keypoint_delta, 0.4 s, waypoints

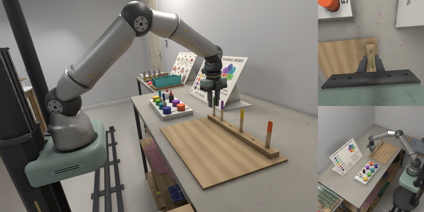R 223 294 782, 0 100 0, 96 0 29, 23. Base. Camera 383, -4 33 94, 99 11 0

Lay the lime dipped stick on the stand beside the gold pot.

R500501500522499507479500493 B500500500
